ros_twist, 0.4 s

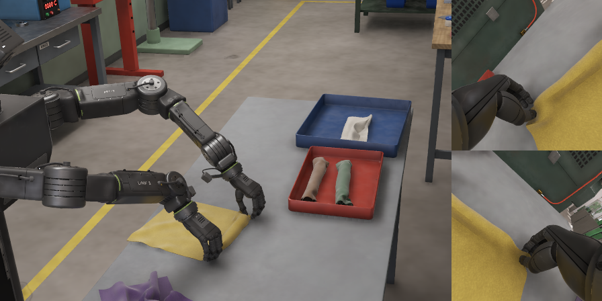R 622 31 834, 3 -1 -100, 98 -22 3, 0, tips 13 36 102, 17 48 104, 3 48 104, -11 45 103, -24 46 92. L 665 237 837, 3 0 -100, -98 18 -3, 11, tips 12 -27 104, 18 -51 105, 4 -51 105, -11 -51 102, -23 -53 92. Base. Camera 1126 -1219 1757, -30 85 -43, 95 31 -5

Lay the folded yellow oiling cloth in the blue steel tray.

right_twist: {linear: {x: 0.000, y: 0.000, z: 0.000}, angular: {x: 0.00, y: 0.00, z: 0.00}}
right_gripper: {position: 0.000}
right_thumb: {thumb_x: 0.000, thumb_y: 0.000, thumb_z: 0.000}
right_index: {index_x: 0.000, index_y: 0.000, index_z: 0.000}
right_middle: {middle_x: 0.000, middle_y: 0.000, middle_z: 0.000}
right_ring: {ring_x: 0.000, ring_y: 0.000, ring_z: 0.000}
right_little: {little_x: 0.000, little_y: 0.000, little_z: 0.000}
left_twist: {linear: {x: 0.000, y: -0.001, z: 0.005}, angular: {x: 0.00, y: 0.00, z: 0.00}}
left_gripper: {position: 0.020}
left_thumb: {thumb_x: 0.000, thumb_y: 0.012, thumb_z: 0.001}
left_index: {index_x: 0.000, index_y: -0.013, index_z: 0.000}
left_middle: {middle_x: 0.000, middle_y: -0.011, middle_z: 0.000}
left_ring: {ring_x: 0.000, ring_y: -0.014, ring_z: 0.000}
left_little: {little_x: 0.000, little_y: -0.013, little_z: 0.000}
cmd_vel: {linear: {x: 0.000, y: 0.000}, angular: {z: 0.000}}
